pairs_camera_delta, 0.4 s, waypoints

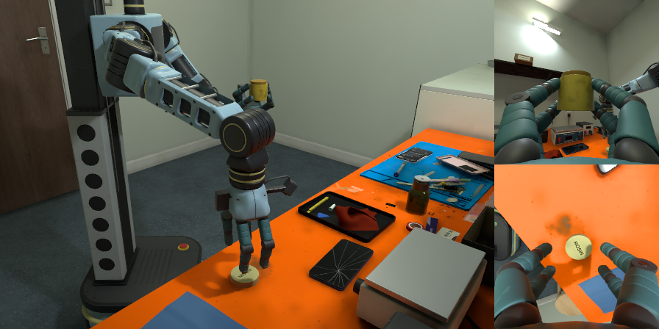R -3 152 685, -2 92 40, 35 38 -86, 64, tips 19 -40 131, 19 40 131, -19 40 131, -19 -40 131. L 29 -196 1047, 27 -32 -91, -94 12 -32, 37, tips 19 26 130, 19 -28 131, -19 -27 131, -19 26 131. Camera 465, 1 -92 -39

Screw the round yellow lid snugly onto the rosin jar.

R: position x=+0 y=+22 z=+4 rotation rx=-0.9 ry=+0.4 rz=+0.0 grip=+1 thumb thumb_x=+0 thumb_y=+0 thumb_z=+0 index index_x=+0 index_y=+0 index_z=+0 middle middle_x=+0 middle_y=+1 middle_z=+0 ring ring_x=+0 ring_y=+0 ring_z=+0 | L: position x=+0 y=+0 z=+0 rotation rx=-0.1 ry=+0.1 rz=+0.0 grip=-15 thumb thumb_x=+0 thumb_y=-29 thumb_z=-12 index index_x=+0 index_y=+45 index_z=-25 middle middle_x=+0 middle_y=+44 middle_z=-25 ring ring_x=+0 ring_y=-43 ring_z=-24
